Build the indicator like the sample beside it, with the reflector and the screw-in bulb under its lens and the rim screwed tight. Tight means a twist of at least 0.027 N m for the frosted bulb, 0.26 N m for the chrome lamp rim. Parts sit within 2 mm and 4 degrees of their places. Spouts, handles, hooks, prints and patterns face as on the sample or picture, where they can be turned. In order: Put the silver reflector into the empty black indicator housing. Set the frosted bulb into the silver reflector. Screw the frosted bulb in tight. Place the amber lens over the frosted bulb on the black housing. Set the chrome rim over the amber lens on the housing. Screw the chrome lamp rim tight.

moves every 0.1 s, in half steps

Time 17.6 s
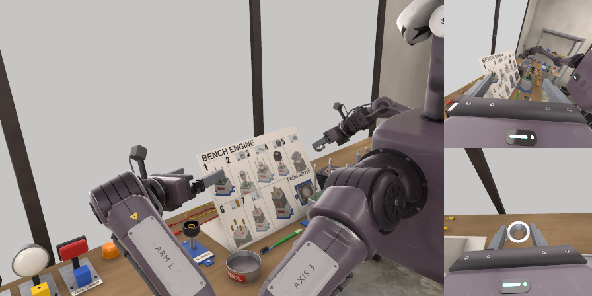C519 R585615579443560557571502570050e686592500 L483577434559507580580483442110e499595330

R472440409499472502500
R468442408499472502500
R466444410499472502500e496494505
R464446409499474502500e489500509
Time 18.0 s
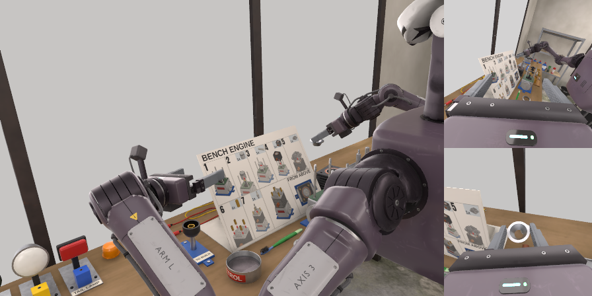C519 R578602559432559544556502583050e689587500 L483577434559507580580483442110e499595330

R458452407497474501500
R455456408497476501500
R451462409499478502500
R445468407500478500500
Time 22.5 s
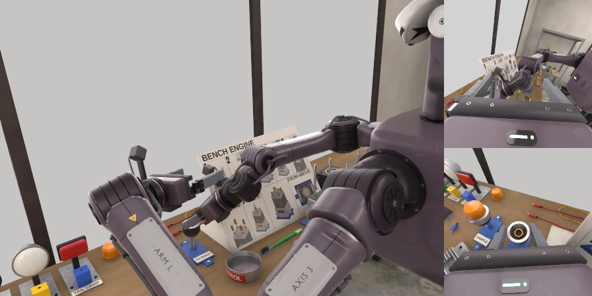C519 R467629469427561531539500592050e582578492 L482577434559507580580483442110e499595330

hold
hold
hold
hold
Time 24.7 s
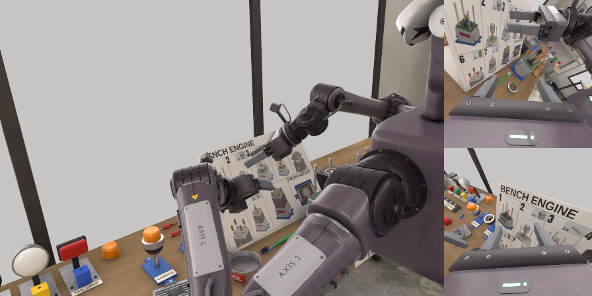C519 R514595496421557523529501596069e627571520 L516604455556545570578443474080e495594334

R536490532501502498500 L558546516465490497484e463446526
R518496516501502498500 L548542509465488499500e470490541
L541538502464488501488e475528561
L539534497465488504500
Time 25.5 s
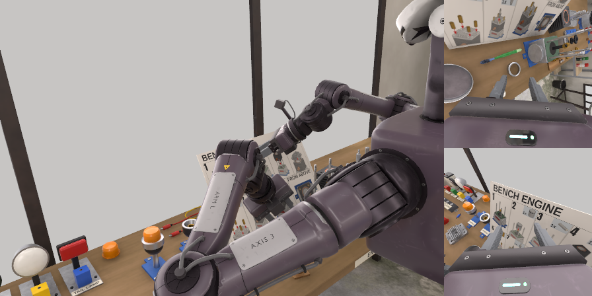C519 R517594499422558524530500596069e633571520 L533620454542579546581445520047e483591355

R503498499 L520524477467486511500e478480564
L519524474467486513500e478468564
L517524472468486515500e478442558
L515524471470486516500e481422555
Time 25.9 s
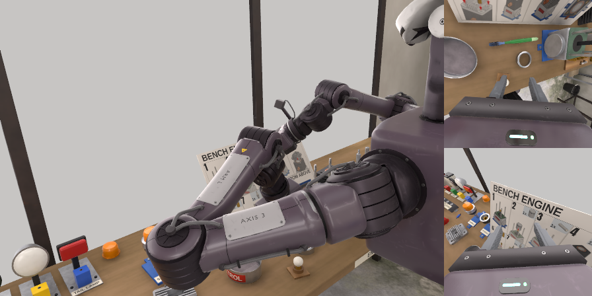C519 R517594499422558524530500596069e633571520 L536626448529591529582461541047e479583368

L511526470471486518500e487422561
L511526470471486520500e495426570
L511528472473486521500e505426579
L508530475474486523500e511434585
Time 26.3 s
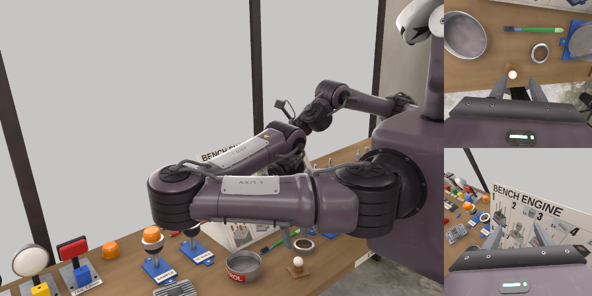C519 R517594499422558524530500596069e633571520 L538632443515598513582481554047e477566383

L505530478476486522500e522440584
L502522486484490518500e519460565
L502514492490494512500e512478542
L502506494496496505500
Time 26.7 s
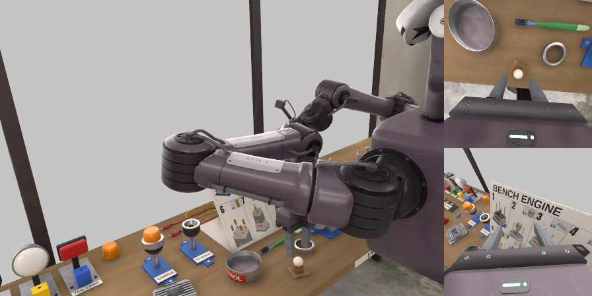C519 R517594499422558524530500596069e633571520 L539637440500600500578500563047e481556397

L501500496499498502500
hold
hold
L502500501
hold
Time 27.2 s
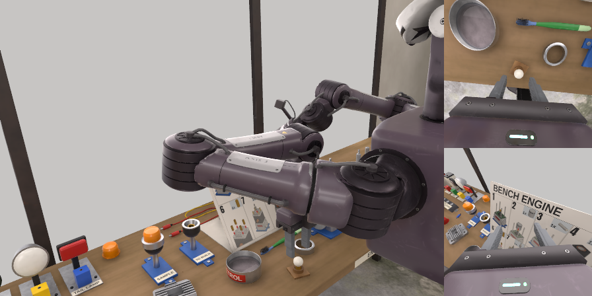C519 R517594499422558524530500596069e633571520 L539637440500600500578500563047e481556398

L502504501
L500512500e503496503
L499524502e503494505
L501532503e502496507
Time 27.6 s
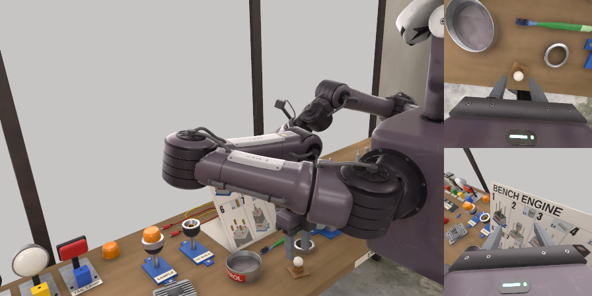C519 R517594499422558524530500596069e633571520 L538640440500600500578500563047e482555399

L501532503e502492507
L502526501e502494507
L503516499e501496504
hold
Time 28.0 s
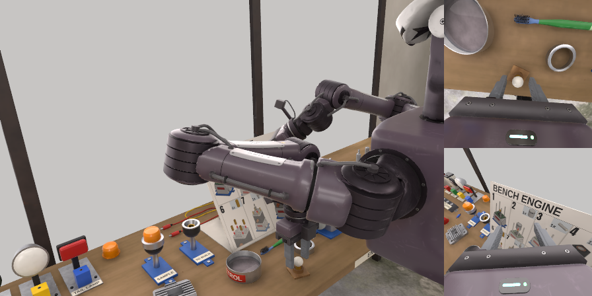C519 R517594499422558524530500596069e633571520 L539646441500600500578500563047e482554401

L501500498
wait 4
L503498499
hold
L503498499
hold
hold
L501498498500500500472
hold
hold
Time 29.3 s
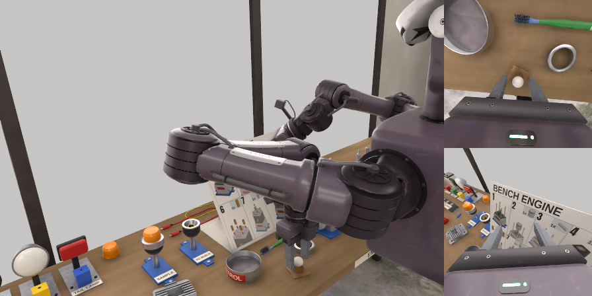C519 R517594499422558524530500596069e633571520 L538646441500600500578500563047e482554400

hold
hold
hold
hold
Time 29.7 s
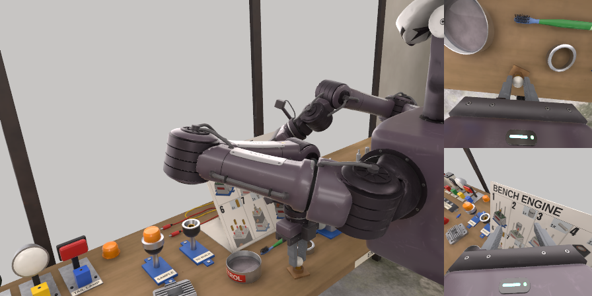C519 R517594499422558524530500596069e633571520 L538646441500600500578500563024e482554400

hold
L503490499
L503472499e506470495
L495464503500496500500e508450488
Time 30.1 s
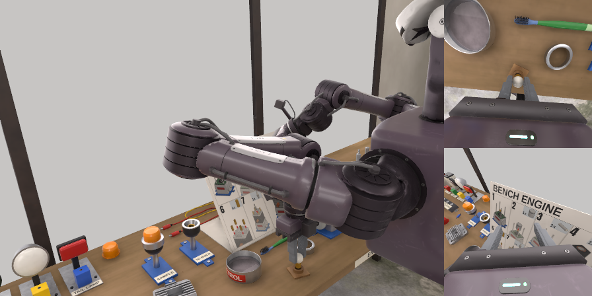C519 R517594499422558524530500596069e633571520 L538642441500600500578500563024e483551400

L480466510502488501500e504450474
L457468522504478499500e500466460
L430464535506472500500e499468451
L413458542508470502500e500468452
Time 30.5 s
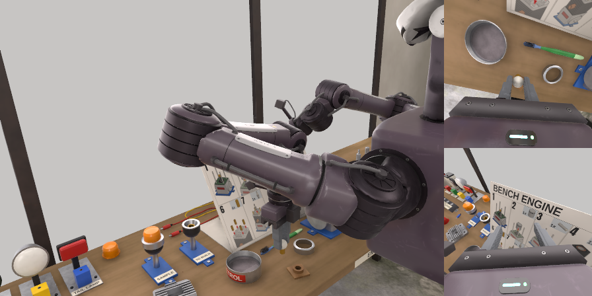C519 R517594499422558524530500596069e633571520 L527635447500600504565497576024e483542392

L409456543508468502500e500480460
L408458540506466502500e499492470
L406460538504464501500e500496481
L408464534502462501500e506486494
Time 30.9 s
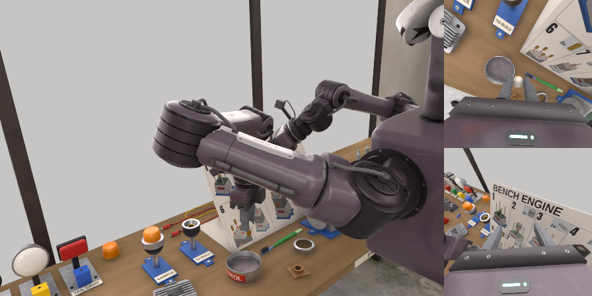C519 R517594499422558524530500596069e633571520 L506626456498600507543495590024e483539384

L404468531500462500500e511478504
L402472532498464499500e509484518
L402480532496466499500e506494533
L404490533494468498500e507502546
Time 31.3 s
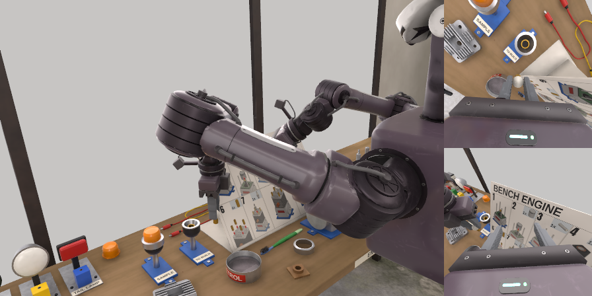C519 R517594499422558524530500596069e633571520 L483621463498600504517496599024e485535386

L406498533494470498500e511506560
L424502529495474496500
L452504519497480497500
L479504508498488499500
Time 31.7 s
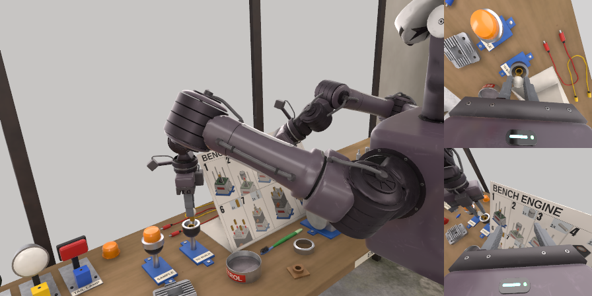C519 R517594499422558524530500596069e633571520 L469622469501600500499500600024e487537397

L495500503
hold
hold
hold
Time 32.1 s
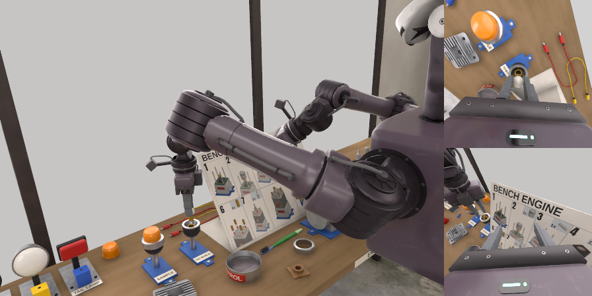C519 R517594499422558524530500596069e633571520 L468622469500600500498500600024e487537398

L501508498
L499516497
L501516498
L502512501
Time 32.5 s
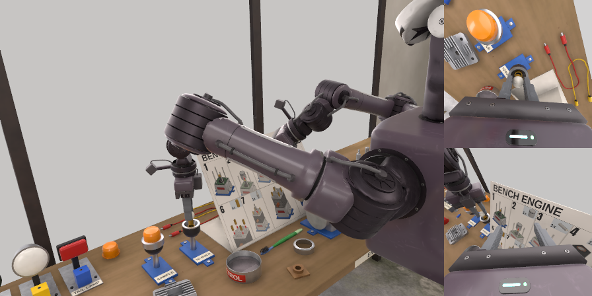C519 R517594499422558524530500596069e633571520 L468625469500600500498500600024e486539398

L503512499
L503514499
L503514499
L503510499
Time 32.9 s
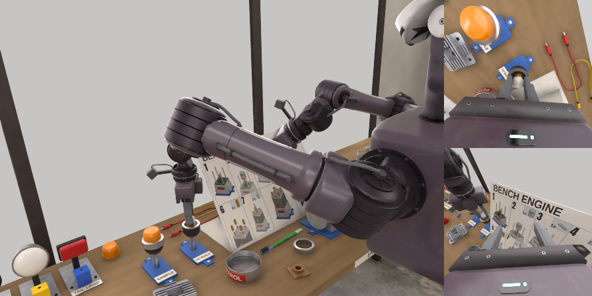C519 R517594499422558524530500596069e633571520 L468628469500600500498500600024e486540398

L501504498
L503504497
hold
hold
L503504497500538500500
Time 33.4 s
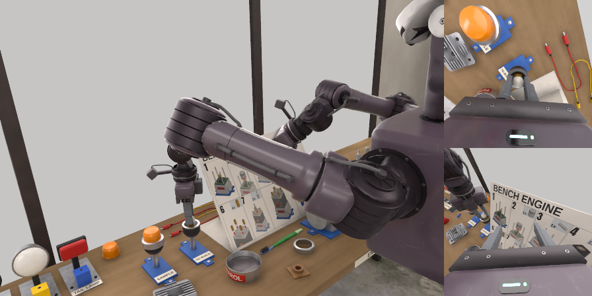C519 R517594499422558524530500596069e633571520 L468628469500600500498500600024e486541398

L503504497500576500500
L503504497498588499500e512484514
L503504497498588499500
L501504496499590502500e505498510
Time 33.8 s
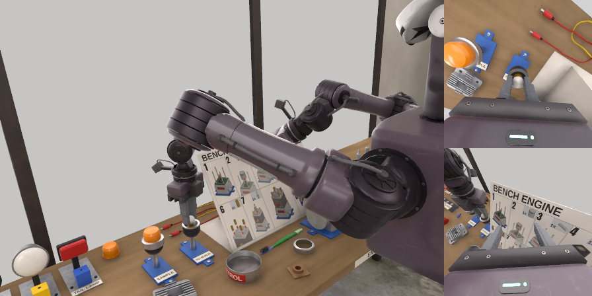C519 R517594499422558524530500596069e633571520 L468628469500600500549500587024e488537399

L502504494500590500500
L502504494500590500500e498506506
L502504494498584499510
L500504494498552499509
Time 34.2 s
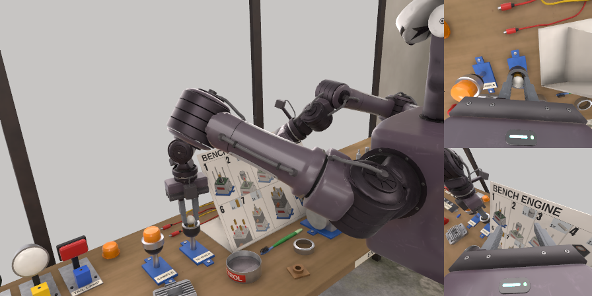C519 R517594499422558524530500596069e633571520 L468628470500600500595500531024e488537399

hold
hold
hold
hold
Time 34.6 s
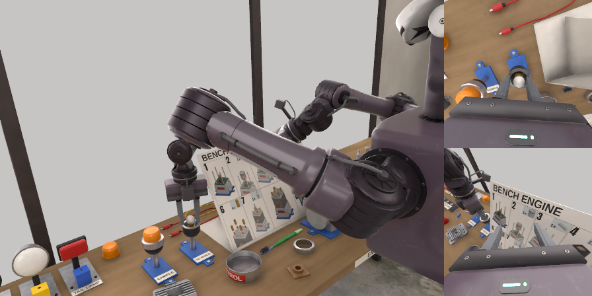C519 R517594499422558524530500596069e633571520 L468629469500600500597500524033e488537399

L504496499500494500500
L504494499499458502500
L503496499499418502500
L501498496500402500500
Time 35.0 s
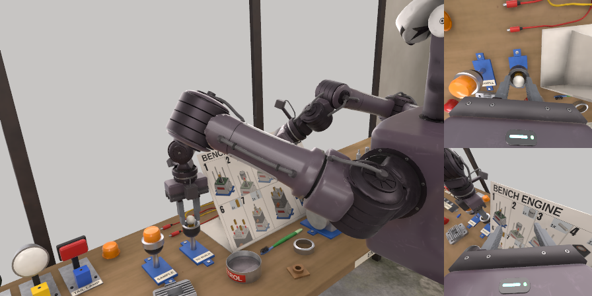C519 R517594499422558524530500596069e633571520 L468629469500600499585500553033e487539399

L501498498500398500500
L501498498500398500500
L503498499499398502500e497514503
L503498499499398502500e504500508
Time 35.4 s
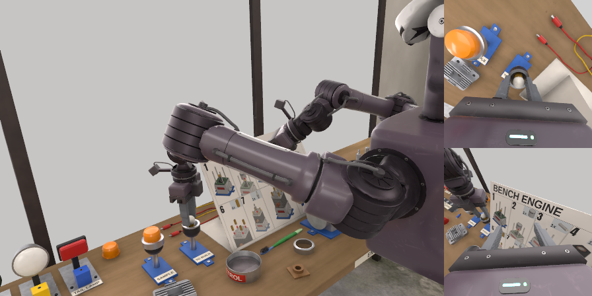C519 R517594499422558524530500596069e633571520 L468629469500600500532500595033e485543398

L504498499499398502500
L503498497500398500500e502502507
L501500496500398500500
L503498499500400500500e504496508
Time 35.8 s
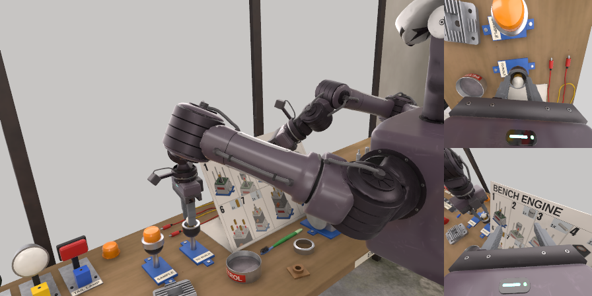C519 R517594499422558524530500596069e633571520 L468629469500600500456500590033e485543398

L503498499500400500500
L503496499499398502500e502502507
L503500497499398502500e502502507
L503498499500398500500e504498508
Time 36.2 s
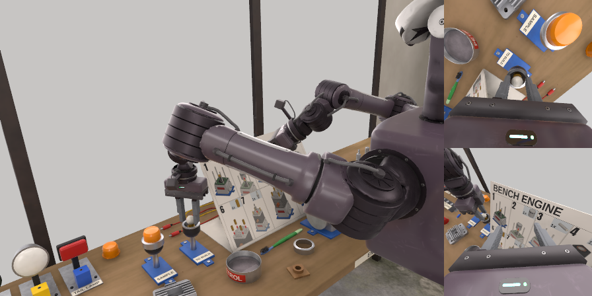C519 R517594499422558524530500596069e633571520 L468629469500600500403500525033e485543398

L503498499500398500500e502500507
L503498499500398500500e500506508
L503498499500398500500e502502507
L503500499500398500500
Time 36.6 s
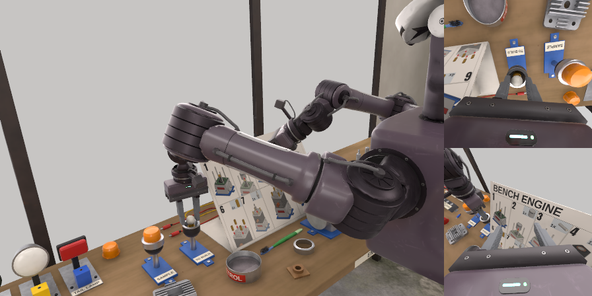C519 R517594499422558524530500596069e633571520 L468629469500600500414500449033e485542398

L503498499499398502500
L501498498499398502500e498512506
L503498499500406500500e504496508
L504498499500442500500
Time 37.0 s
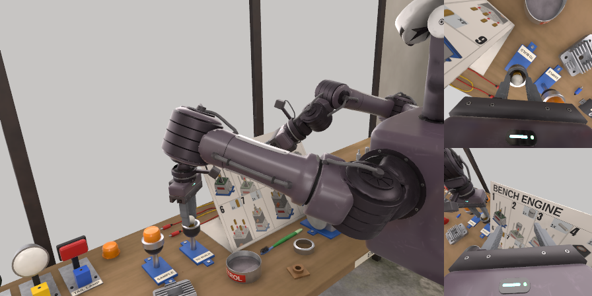C519 R517594499422558524530500596069e633571520 L468629469500600499472500404033e484544398

L503498499
hold
L503498499502500501487
hold
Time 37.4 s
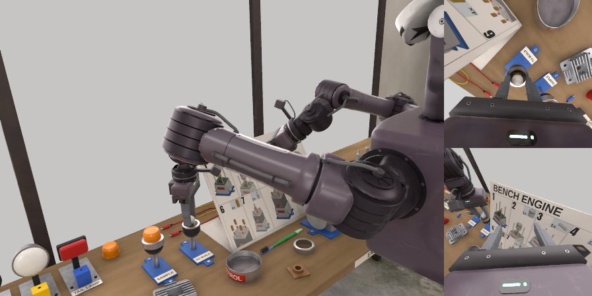C519 R517594499422558524530500596069e633571520 L468629469500600500481500402033e484544398

L503498499500500500500
hold
hold
hold
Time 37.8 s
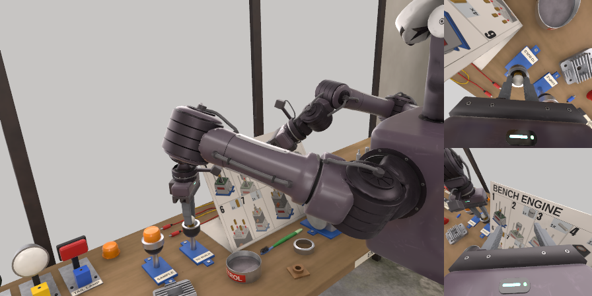C519 R517594499422558524530500596069e633571520 L468629469500600500481500402024e484544398

L501500496500508500500
L501500496500544500500
L501500496500582500500e509486511
L501500496500598500500
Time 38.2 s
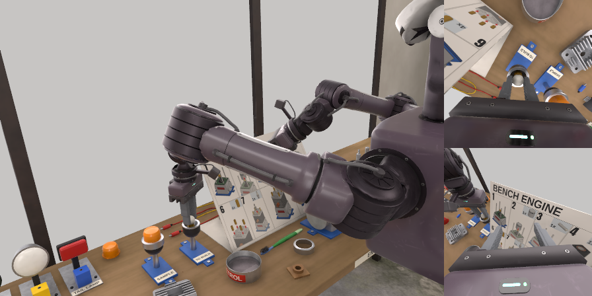C519 R517594499422558524530500596069e633571520 L468629469500600500451500413024e485542398

L501500496499602502500
L502500494499602502500e513480512
L500500494498602499500
L500500494498604499500
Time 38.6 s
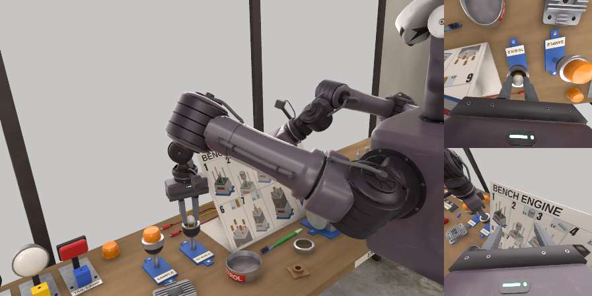C519 R517594499422558524530500596069e633571520 L468629469500600500404500472024e487538399

L500500494499602502500e505496510
L500500494499602502500e500506508
L498500493500604500500
L498500493500602500500e501502509
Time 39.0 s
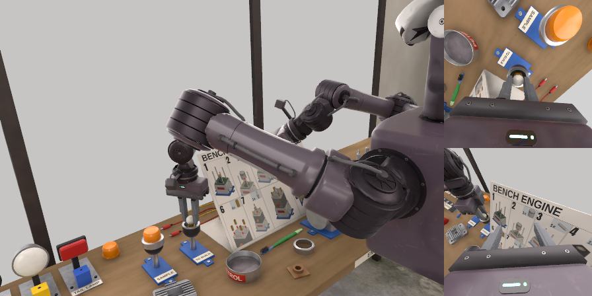C519 R517594499422558524530500596069e633571520 L468629469501600501412500548024e488537399

L497500495499602502500
L497500495499602502500e501506511
L497500495499602502500
L495500494499602502500e500506508
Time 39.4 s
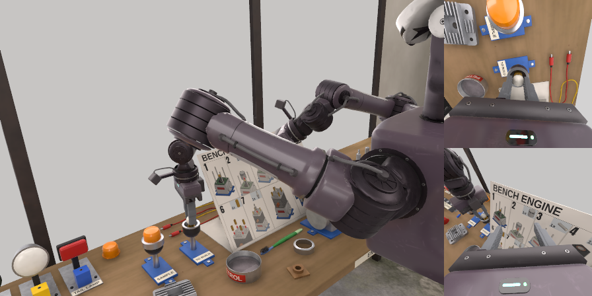C519 R517594499422558524530500596069e633571520 L469629469501600500471500596024e488537399

L495500494499604502500
L495500496500604500500e500506506
L497500497500602500500
L497500497499602502500e502504507
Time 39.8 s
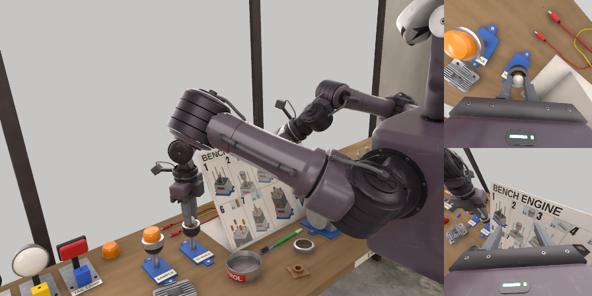C519 R517594499422558524530500596069e633571520 L469629469501600500546500589024e488537399

L497500497501602503500e498508506
L497500497502602501500
L496500499500596500510e502500507
L496500499500560500509
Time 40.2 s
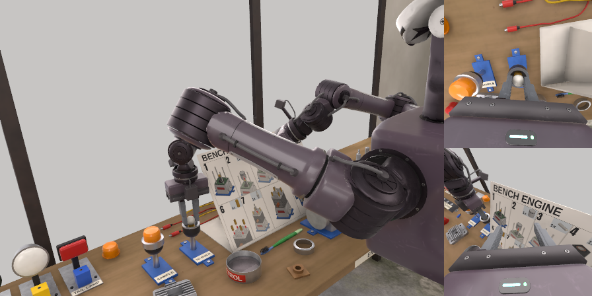C519 R517594499422558524530500596069e633571520 L468629469500600500592500540024e488537399

hold
L498498499501504503500
hold
L503498499500500500500
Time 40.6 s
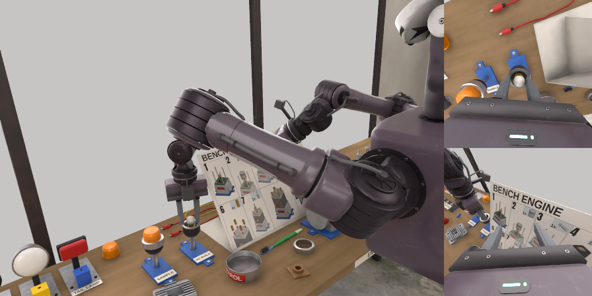C519 R517594499422558524530500596069e633571520 L468629469500600500597500523033e488537399

hold
hold
hold
L503498499500456500500
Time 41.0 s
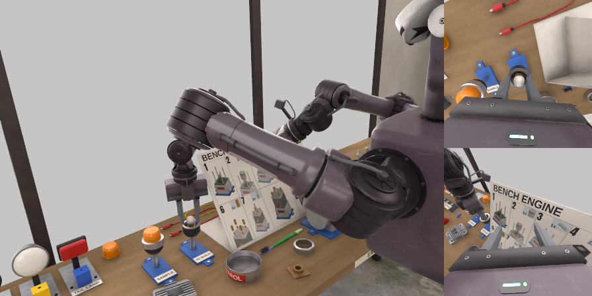C519 R517594499422558524530500596069e633571520 L468629469500600500597500524033e488537399

L503498499500414500500
L501500496500400500500
L503500497499398502500
L503498499499398502500
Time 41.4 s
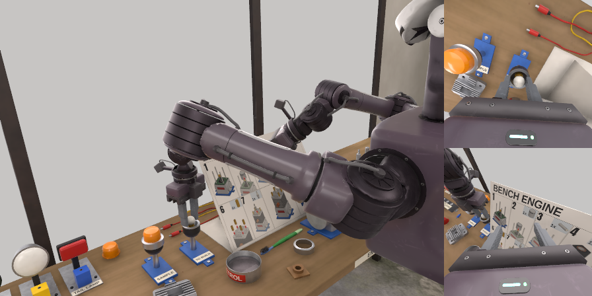C519 R517594499422558524530500596069e633571520 L468629469500600500550500587033e485542398

L503498499500398500500e500508508
L503498499500398500500e504500508
L503496499500400500500
L503498499500398500500e501502509
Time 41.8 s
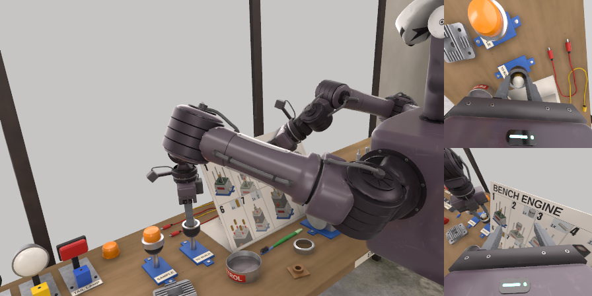C519 R517594499422558524530500596069e633571520 L468629469500600500475500597033e485543398

L503500499499398502500
L503498499499398502500e503500509
L503498499500398500500
L503496499500398500500e504498508
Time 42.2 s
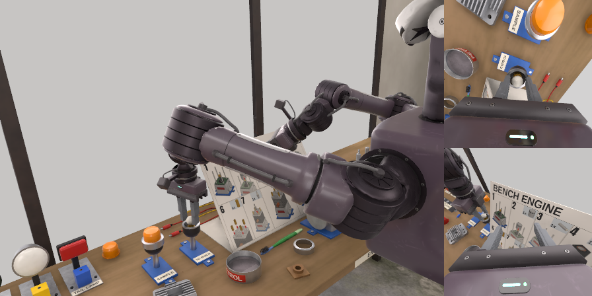C519 R517594499422558524530500596069e633571520 L468629469500600500414500551033e485543398

L503500497500398500500
L503498499500400500500e503500509
L503500499500398500500e503498509
L503498499499398502500e504498508
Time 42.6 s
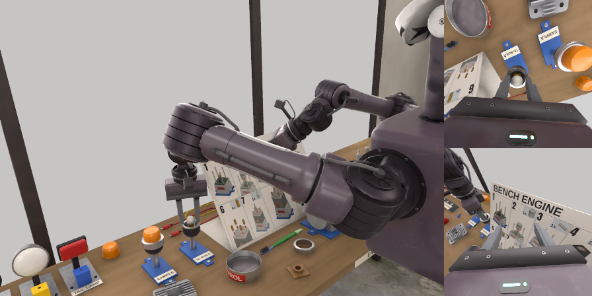C519 R517594499422558524530500596069e633571520 L468629469500600500401500486033e485543398

L503498499500398500500e502502507
L503498499500398500500
L501498498500398500500e498512508
L503500499500398500500e502502507
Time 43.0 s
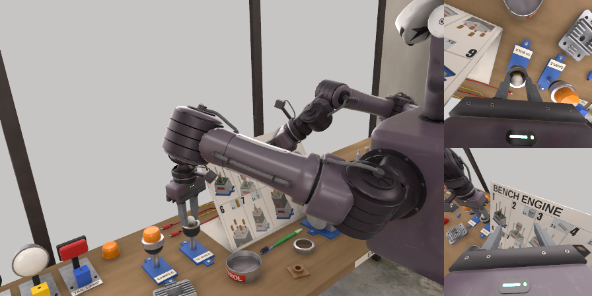C519 R517594499422558524530500596069e633571520 L468629469500600500448500415033e484544398

L503498499499406502500
L503498499499442502500
L503498499
hold
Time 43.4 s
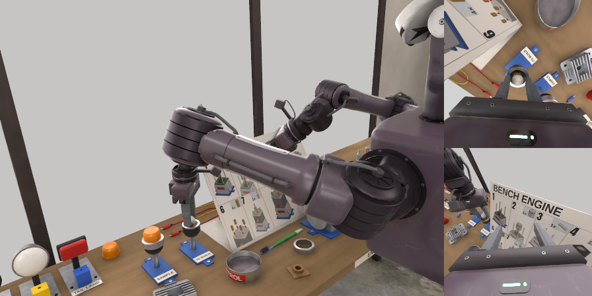C519 R517594499422558524530500596069e633571520 L468629469500600499481499402033e484545398

L503498497500500500487
hold
hold
hold
hold
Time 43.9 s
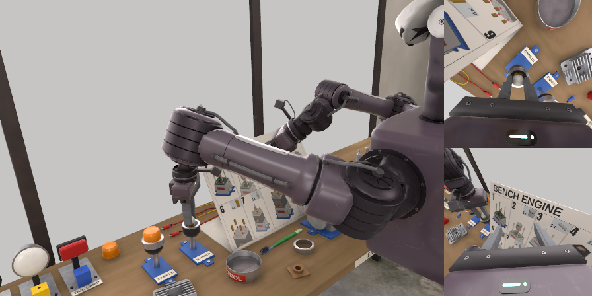C519 R517594499422558524530500596069e633571520 L468629469500600500481500402024e484545398

L501500496500500500500
L501500496500508500500
L501500496500544500500
L501500496500580500500e510484509
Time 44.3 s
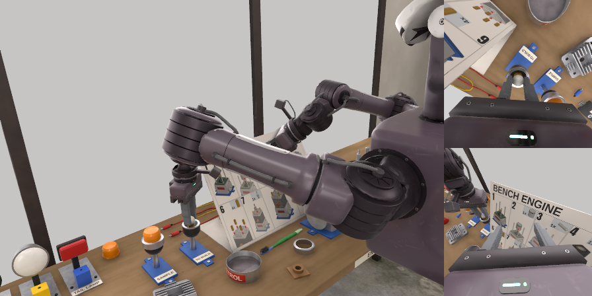C519 R517594499422558524530500596069e633571520 L468629469500600500459500409024e484544398

L501500496500598500500
L501500496500604500500
L501500496500604500500e511482512
L500500494500602500500
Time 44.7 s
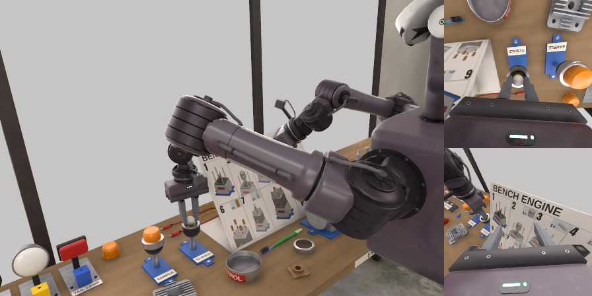C519 R517594499422558524530500596069e633571520 L468629469501600501407501463024e486540398

L500500494499602502500
L500500494497602501500
L500500494497604501500e507498513
L498500493499604502500e500506508
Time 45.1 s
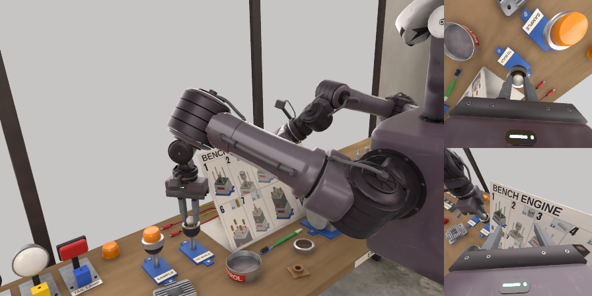C519 R517594499422558524530500596069e633571520 L468629469500600500408500539024e488537399

L497500495500602500500
L497500495500602500500e501502509
L497500495499602502500e500508508
L497500495499602502500
